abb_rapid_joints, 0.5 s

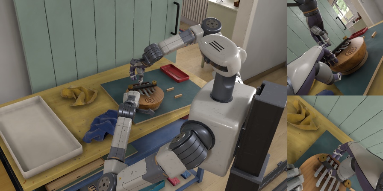R joints 127 48 -121 118 -108 77 -86, 535 -228 947, 0 -1 -100, 92 -40 0, 35, tips 15 22 124, 23 72 125, 6 72 125, -10 40 66, -21 39 59. L joints 42 20 -54 115 46 -45 4, 476 -128 878, 24 -54 -81, -32 74 -59, 30, tips 15 -24 124, 21 -69 125, 4 -69 125, -12 -70 122, -27 -72 109. Torso joints 568. Base. Camera -140 915 1748, 40 -73 -56, -86 -51 4
T_ROB_R: MoveAbsJ [126.6,48.0,-120.8,118.4,-107.9,77.5,-86.2], vmax, fine, tool0;
T_ROB_R: g_MoveTo 34.7;
T_ROB_R: Set_thumb [15.3,22.1,123.9];
T_ROB_R: Set_index [23.3,71.6,125.0];
T_ROB_R: Set_middle [6.3,71.9,125.2];
T_ROB_R: Set_ring [-10.0,40.1,66.0];
T_ROB_R: Set_little [-21.2,39.3,59.2];
T_ROB_L: MoveAbsJ [42.2,20.0,-53.8,114.7,46.5,-44.8,4.2], vmax, fine, tool0;
T_ROB_L: g_MoveTo 29.8;
T_ROB_L: Set_thumb [15.0,-24.1,124.3];
T_ROB_L: Set_index [21.0,-69.1,124.9];
T_ROB_L: Set_middle [3.9,-68.7,125.1];
T_ROB_L: Set_ring [-12.4,-69.9,121.6];
T_ROB_L: Set_little [-27.4,-71.9,109.3];
Set_torso [568.0];
Set_base [0.0,0.0,0.0];

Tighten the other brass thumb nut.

T_ROB_R: MoveAbsJ [122.8,54.2,-119.1,113.5,-100.1,53.2,-132.6], vmax, fine, tool0;
T_ROB_R: g_MoveTo 34.9;
T_ROB_R: Set_thumb [15.4,22.0,123.9];
T_ROB_R: Set_index [23.2,71.7,125.0];
T_ROB_R: Set_middle [6.3,72.4,125.1];
T_ROB_R: Set_ring [-10.0,40.2,65.5];
T_ROB_R: Set_little [-21.7,39.7,59.1];
T_ROB_L: MoveAbsJ [42.3,19.7,-54.3,113.7,46.7,-45.2,4.0], vmax, fine, tool0;
T_ROB_L: g_MoveTo 30.0;
T_ROB_L: Set_thumb [15.1,-23.9,124.3];
T_ROB_L: Set_index [21.0,-69.0,125.4];
T_ROB_L: Set_middle [3.9,-68.7,126.1];
T_ROB_L: Set_ring [-12.5,-70.3,121.7];
T_ROB_L: Set_little [-27.3,-71.8,109.3];
Set_base [-0.1,-0.1,0.0];
